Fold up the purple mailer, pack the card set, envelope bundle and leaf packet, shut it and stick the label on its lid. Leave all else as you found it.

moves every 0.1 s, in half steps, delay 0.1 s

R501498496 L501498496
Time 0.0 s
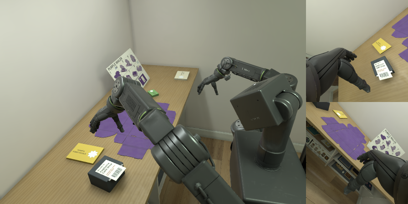C531 R567657526500600500402500522081t513490603i518589604m503590605r489590602l476588586e633619463 L452620408500600500598500478080t513510603i518411604m503410605r489410602l476412586e509581334

R487510481503494505500
R464526455504488514500
R445542431508480521500
R433550417508476526500
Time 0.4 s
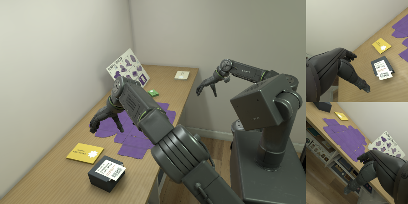C531 R564660522496600501402496518081t513490603i518589604m503590605r489590602l476588586e634620462 L452620407500600500598500478080t513510603i518411604m503410605r489410602l476412586e509582334

R430554414510474528500e523552487
R430556412508476528500e521554488
R436560414506482527500e519552487 L503500499
R442564415505490525500e517548487
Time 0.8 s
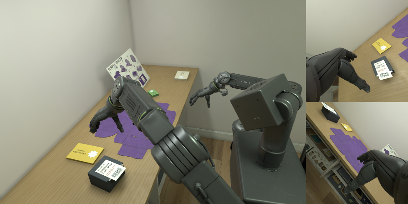C531 R552669509481598505402481504081t513490603i518589604m503590605r489590602l476588586e638627460 L452620407500600500598500478080t513510603i518411604m503410605r489410602l476412586e509582334

R451570419503500524500e516538484
R459574419501508523500
R469580420499518523500
R478584421495524522500
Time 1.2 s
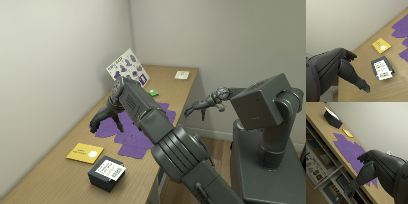C531 R544680497469595507405469504081t513490603i518589604m503590605r489590602l476588586e641633457 L452620408500600500598500478080t513510603i518411604m503410605r489410602l476412586e509581334

R487568437495524515500
R494542460
R498516480498508506500
R500504494499502502500
